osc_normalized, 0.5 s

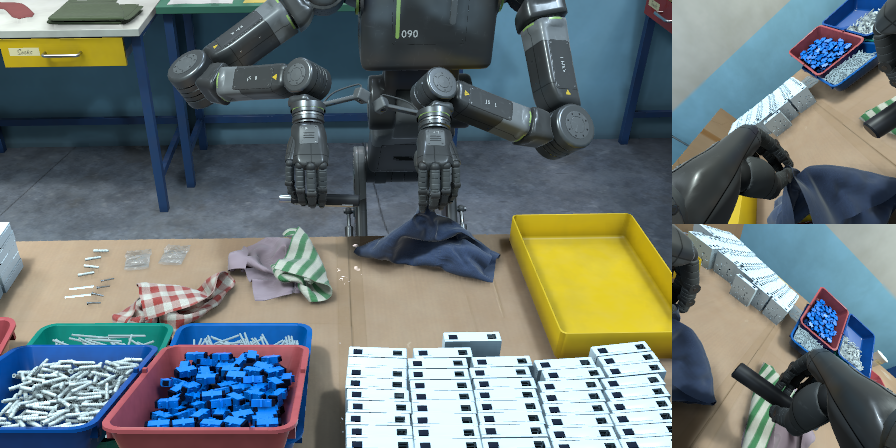R 412 -242 141, 8 1 -100, 100 -1 8, 19, tips 16 26 125, 22 60 125, 5 60 126, -12 59 122, -28 57 109. L 434 -43 137, 25 -2 -97, -97 5 -26, 0, tips 16 -45 122, 21 -57 126, 4 -55 123, -12 -52 122, -28 -54 109. Base. Camera 1562 -225 808, -85 1 -53, 2 100 -1

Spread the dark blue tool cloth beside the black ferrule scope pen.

[0.000, 0.001, 0.000, 0.000, 0.000, 0.000, 0.92, 0.000, 0.000, 0.000, 0.000, 0.000, 0.000, 0.000, 0.000, 0.000, 0.000, 0.000, 0.000, 0.000, 0.000, 0.000, 0.299, -0.001, -0.025, -0.040, 0.205, -0.058, 1.00, 0.000, 0.000, 0.000, 0.000, 0.000, 0.000, 0.000, 0.000, 0.000, 0.000, 0.000, 0.000, 0.000, 0.000, 0.000, 0.000, 0.000, 0.000]
